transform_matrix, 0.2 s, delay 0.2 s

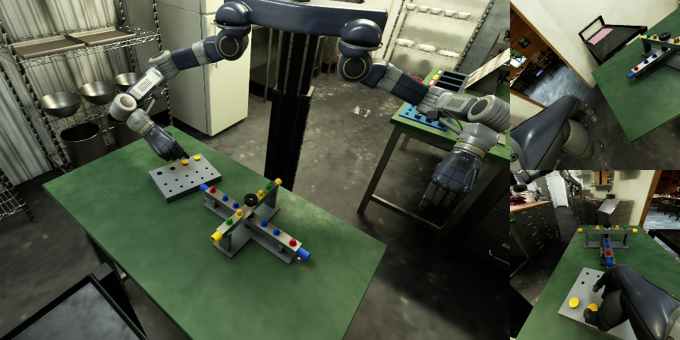R 358 -281 932, -49 33 -81, 57 82 0, 21, tips 15 22 124, 15 72 125, 7 44 74, -10 40 66, -21 40 59. L 440 454 1055, 0 -6 -100, -94 34 -2, 20, tips 15 -22 124, 15 -72 125, 7 -43 74, -10 -41 65, -21 -39 60. Base. Camera 1038 175 1527, -74 -21 -64, -32 95 6
right matrix: -0.667 0.565 -0.485 0.358 0.458 0.825 0.331 -0.281 0.587 -0.002 -0.809 0.932; gripper: 0.021; thumb: 0.015 0.022 0.124; index: 0.015 0.072 0.125; middle: 0.007 0.044 0.074; ring: -0.010 0.040 0.066; little: -0.021 0.040 0.059
left matrix: -0.340 -0.940 -0.002 0.440 -0.938 0.340 -0.064 0.454 0.060 -0.020 -0.998 1.055; gripper: 0.020; thumb: 0.015 -0.022 0.124; index: 0.015 -0.072 0.125; middle: 0.007 -0.043 0.074; ring: -0.010 -0.041 0.065; little: -0.021 -0.039 0.060
base: 0.000 0.000 0.000

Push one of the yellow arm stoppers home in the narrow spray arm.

right matrix: -0.668 0.566 -0.482 0.359 0.461 0.824 0.329 -0.281 0.584 -0.002 -0.812 0.928; thumb: 0.016 0.022 0.124; middle: 0.006 0.044 0.074; ring: -0.010 0.040 0.065; little: -0.021 0.040 0.058
left matrix: -0.341 -0.940 0.006 0.441 -0.940 0.341 -0.003 0.463 0.001 -0.007 -1.000 1.058; thumb: 0.014 -0.022 0.124; little: -0.022 -0.039 0.059
